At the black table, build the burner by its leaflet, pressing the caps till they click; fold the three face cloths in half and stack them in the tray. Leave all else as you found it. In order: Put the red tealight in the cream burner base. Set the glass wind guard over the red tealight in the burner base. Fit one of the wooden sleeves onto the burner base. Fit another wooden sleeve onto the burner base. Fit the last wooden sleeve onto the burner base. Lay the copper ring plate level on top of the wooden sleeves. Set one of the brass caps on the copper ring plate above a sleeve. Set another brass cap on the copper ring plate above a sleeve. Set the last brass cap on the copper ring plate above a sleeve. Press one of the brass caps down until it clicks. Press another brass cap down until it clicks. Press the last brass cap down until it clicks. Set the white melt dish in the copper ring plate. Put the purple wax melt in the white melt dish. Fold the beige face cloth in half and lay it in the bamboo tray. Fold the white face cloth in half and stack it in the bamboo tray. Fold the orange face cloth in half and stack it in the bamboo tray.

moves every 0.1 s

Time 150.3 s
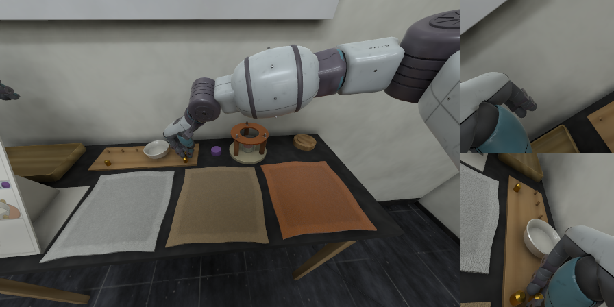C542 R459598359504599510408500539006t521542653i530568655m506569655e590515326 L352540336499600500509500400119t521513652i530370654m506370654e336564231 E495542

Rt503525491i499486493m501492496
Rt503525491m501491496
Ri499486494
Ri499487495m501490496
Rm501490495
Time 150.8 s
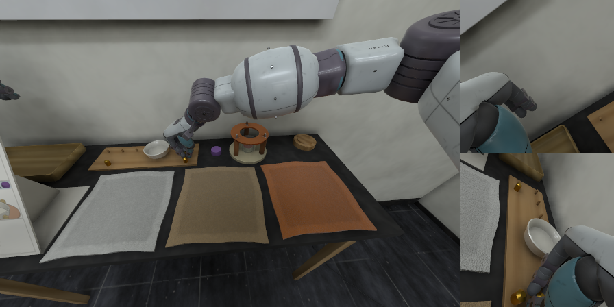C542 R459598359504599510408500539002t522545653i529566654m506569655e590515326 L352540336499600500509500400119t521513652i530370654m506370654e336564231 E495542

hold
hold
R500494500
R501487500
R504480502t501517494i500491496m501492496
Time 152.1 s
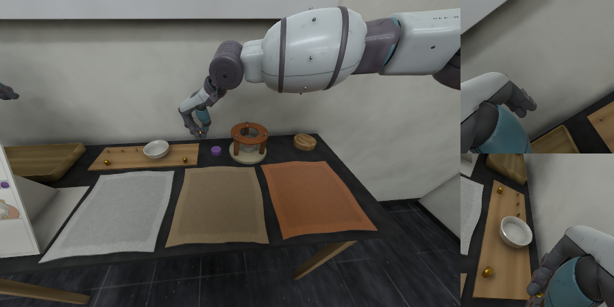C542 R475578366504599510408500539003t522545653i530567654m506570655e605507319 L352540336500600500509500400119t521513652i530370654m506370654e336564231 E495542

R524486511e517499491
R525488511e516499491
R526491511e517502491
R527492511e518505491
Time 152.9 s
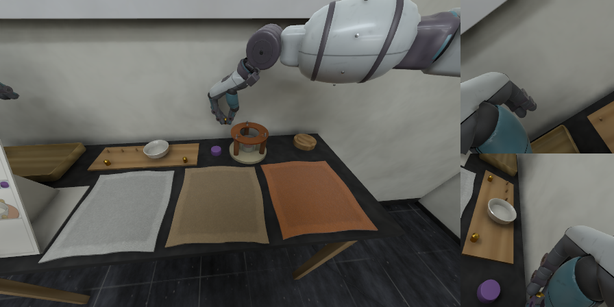C542 R498571375504599510408500539003t522545653i530567654m506570655e621510310 L352539336500600500509500400119t521513652i530370654m506370654e336564231 E495542

R529498511
R529499511e515504490
R528500510
R524501509
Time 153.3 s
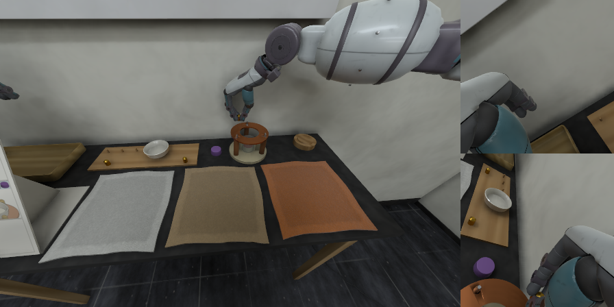C542 R509570380504599510408500539003t522545653i530567654m506570655e628512306 L352539336500600500509500400119t521513652i530370654m506370654e336564231 E495542

R521504507
R515504504
R510503502
R504501501
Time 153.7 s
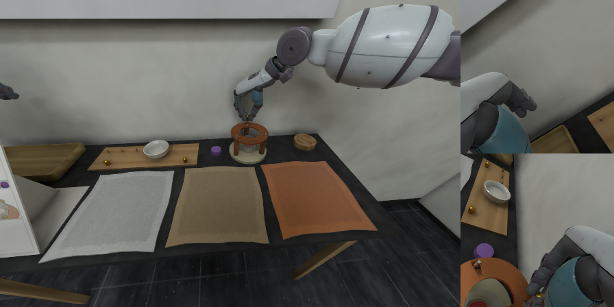C542 R517572382504599510408500539003t522545653i530567654m506570655e632515303 L352539336500600500509500400119t521513652i530370654m506370654e336564231 E495542

hold
R500500500
hold
hold
R499501499
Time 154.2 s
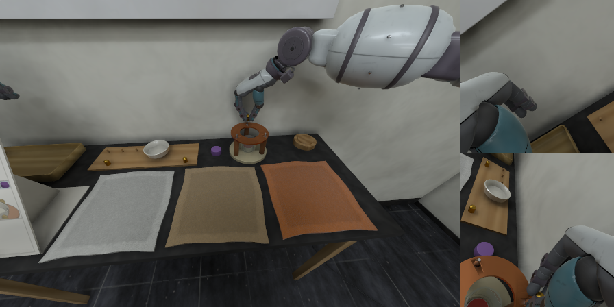C542 R518572382504599510408500539003t522545653i530567654m506570655e632515303 L352539336499600500509500400119t521513652i530370654m506370654e336564231 E495542

R498501498
R498502499
R499503500
R500504500
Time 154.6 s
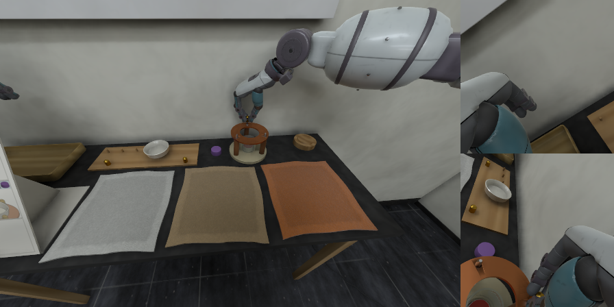C542 R518573382504599510408500539003t522545653i530567654m506570655e632516304 L352539336499600500509500400119t521513652i530370654m506370654e336564231 E495542

R500503500e501499499
R500503500e499497500
R500502500
R500503500
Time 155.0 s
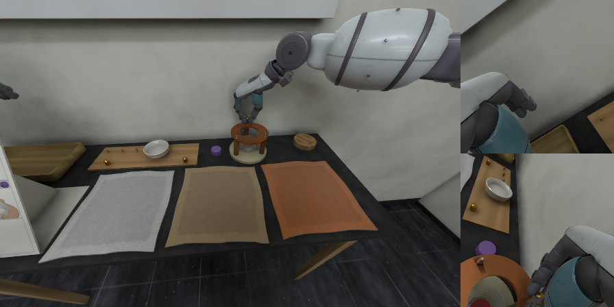C542 R518574382504599510408500539003t522545653i530567654m506570655e632515304 L352539336499600500509500400119t521513652i530370654m506370654e336564231 E495542

R500503500
R500503500
R500503500t499516494i499493497m501490495
R500503500
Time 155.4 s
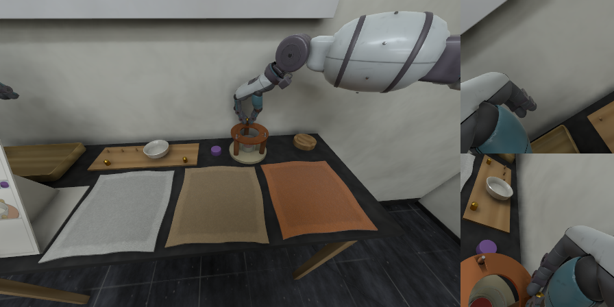C542 R518575382504599510408500539003t522545653i530567654m506570654e632516304 L352539336499600500509500400119t521513652i530370654m506370654e336564231 E495542

R500503500
hold
Rt499518494
Rt499520493i500491497m500490495
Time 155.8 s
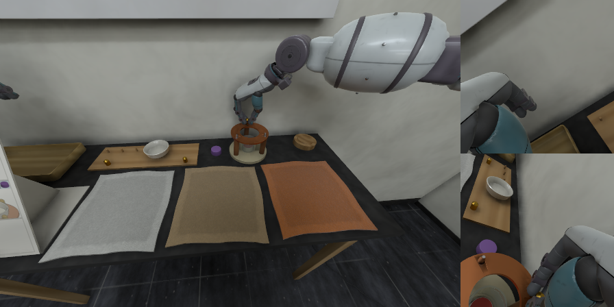C542 R518576382504599510408500539003t522544653i530567654m506569654e632516304 L352539336499600500509500400119t521513652i530370654m506370654e336564231 E495542

Rt500522492i500489496m500489495
R500502500t500523491m501488494
R500505500
R500507500
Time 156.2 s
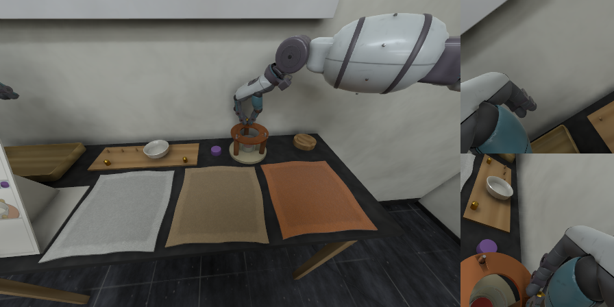C542 R518576382504599510408500539001t522546653i531565654m506569654e632516304 L352539336499600500509500400119t521513652i530370654m506370654e336564231 E495542

R500508500
R500509500
R500510500
R500511501
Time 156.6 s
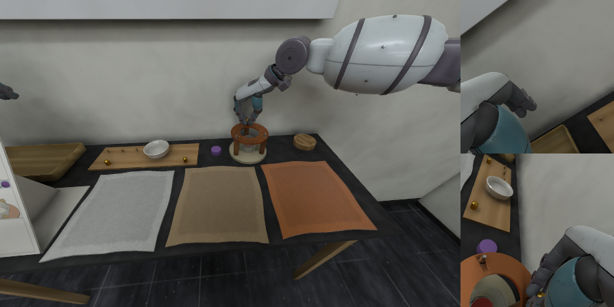C542 R518576382504599511408500539001t522545652i531564653m506569654e632517304 L352539336499600500509500400119t521513652i530370654m506370654e336564231 E495542

Rt502523492i498489495m500491497
hold
R501512501
R501511501
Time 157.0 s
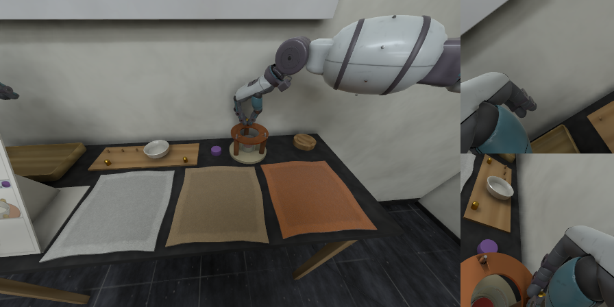C542 R518576382504599511408500539001t521546652i529564653m505570655e632517304 L352539336499600500509500400119t521513652i530370654m506370654e336564232 E495542

hold
hold
R500505502t501511497i500494498m501495498
R501509503t500499500i500500501m500499500
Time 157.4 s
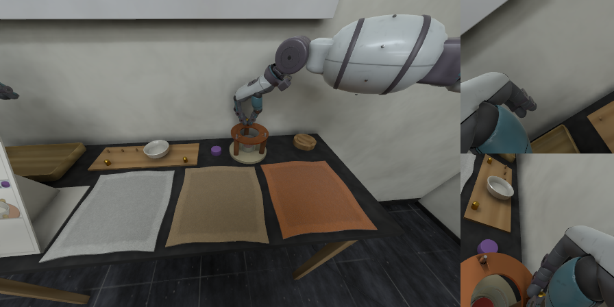C542 R518576382504599510408500539001t521546653i529564653m505570655e632517304 L352539336499600500509500400119t521513652i530370654m506370654e336564231 E495542

Ri500501500m500501500
hold
Rt500500499i500502500m500501500
Rt500499500i500502500m500501500
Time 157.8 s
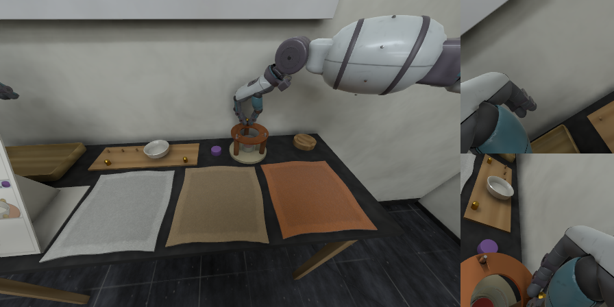C542 R518576382504599510408500539004t521544652i529564653m504572656e632517304 L352539336500600500509500400119t521513652i530370654m506370654e336564232 E495542

R501509502t500495500i500507500m500505499
R501509502t501490501i500514501m501510499
Rt501487501i500518501
Rt501486502i500519502m501504500
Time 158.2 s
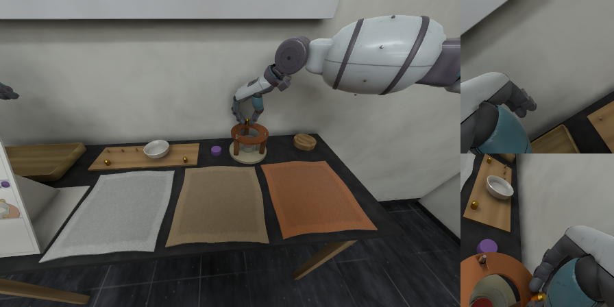C542 R517576382504599510408500539018t521540651i529576652m505581655e632517304 L352539336500600500509500400119t521513652i530370654m506370654e336564231 E495542

Rt500486502i500516503
R501505501t501487502i500514503
R501499501t500496502i501507502
R499492500t500500501i501500502
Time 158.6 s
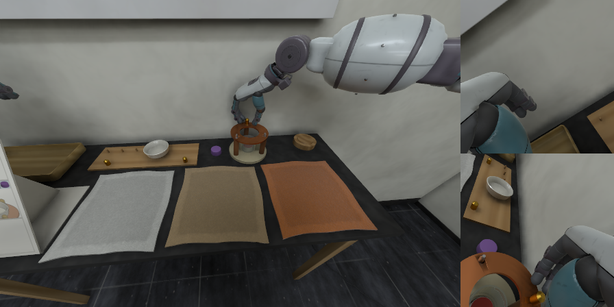C542 R518576382504599510408500539034t521529654i530587654m506581655e632517304 L352539336499600500509500400119t521513652i530370654m506370654e336564231 E495542

R495483497
R488480492i500495500e495488501
R480488487t500504500e491487504
R475496485e488490507
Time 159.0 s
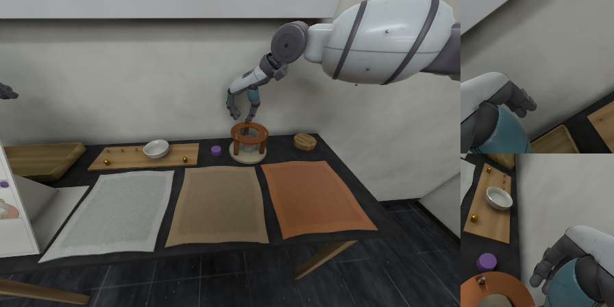C542 R511569378504599510408500539028t521533654i530582655m506581655e630513305 L352539336499600500509500400119t521513652i530370654m506370654e336564231 E495542

R473499484e487492508
R472501483e487493508
R472504484499500501500e486495509
R472506484499501501500e485497510
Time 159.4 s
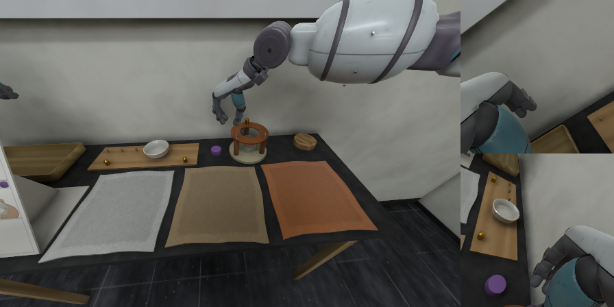C542 R499570371504600509408500539026t522535654i530582655m506581655e624510308 L352539336499600500509500400119t521513652i530370654m506370654e336564231 E495542

R473510485498502501500e484496510
R473513485498502501500
R473513486498503501500
R473512486498503502500
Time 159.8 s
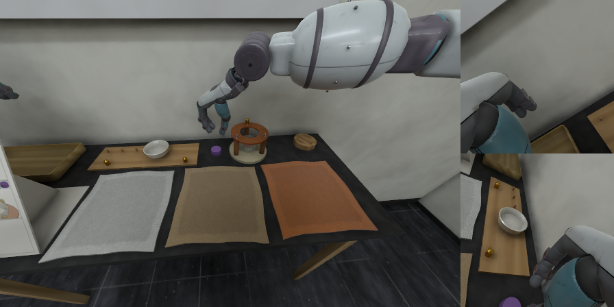C542 R487575364503600506410500543026t522535654i530582655m506581655e617509313 L352539336499600500509500400119t521513652i530370654m506370654e336564231 E495542

R474512486498502502500e483500510
R474512486498502501500e482498510
R473512486498502501500e480500511
R473513486498502501500e480502511
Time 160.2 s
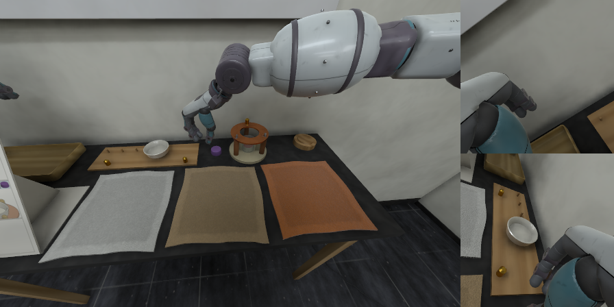C542 R475581358502600503411500546026t522535654i530582655m506581655e608508317 L352539336499600500509500400119t521513652i530370654m506370654e336564231 E495542

R474514485498503501500e480500510
R474514486498503502500e478501510
R475514487
R478516490499501501500
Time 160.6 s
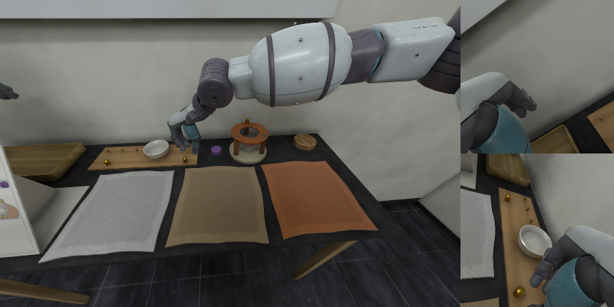C542 R464587352500600500413500549026t522535654i530582655m506581655e599509322 L352539336499600500509500400119t521513652i530370654m506370654e336564231 E495542

R484518495
R489518498
R493513499
R496508499
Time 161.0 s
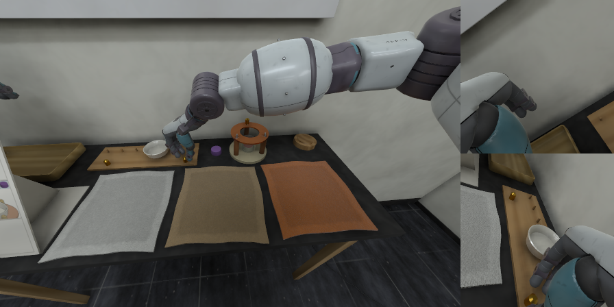C542 R460593351500600500413500549026t522535654i530582655m506581655e594513325 L352539336499600500509500400119t521513652i530370654m506370654e336564231 E495542

hold
hold
hold
R500501500
R500503500
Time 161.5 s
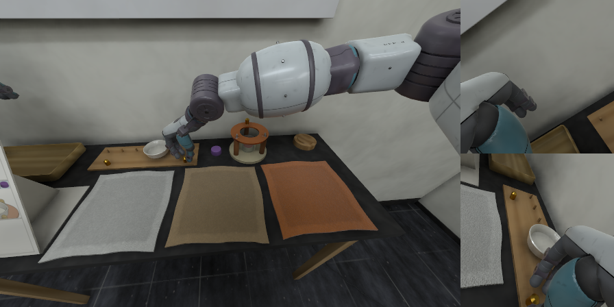C542 R460594351500600500413500549026t522535654i530582655m506581655e594514325 L352539336499600500509500400119t521513652i530370654m506370654e336564231 E495542

R500505500
R500505500e499498500
R499505500501501500500e497500501
R499505500e498502501
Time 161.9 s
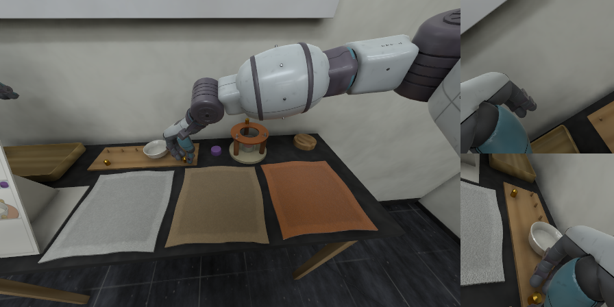C542 R460596351500600500413500550026t522535654i530582655m506581655e593514325 L352539336499600500509500400119t521513652i530370654m506370654e336564231 E495542

R499505499
hold
hold
hold
Rt500504500i500496500m500497500
